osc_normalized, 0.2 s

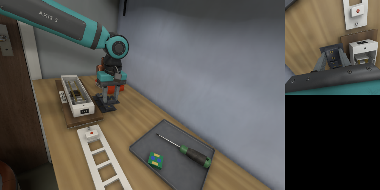R 701 55 92, 0 0 -100, -98 -21 0, 39. Camera 584 -435 389, 43 78 -45, 90 -39 19

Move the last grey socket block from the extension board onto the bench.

[0.037, -0.020, -0.177, 0.000, 0.000, 0.000, 0.40]
